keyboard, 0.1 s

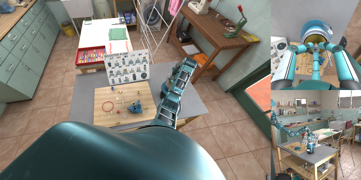R 293 619 481, -1 100 0, -20 0 -98, 19, tips 0 -17 152, 15 9 152, -17 10 152. Base. Head 34 57. Camera 866, 0 84 54, 100 0 0

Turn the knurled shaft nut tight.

> x15
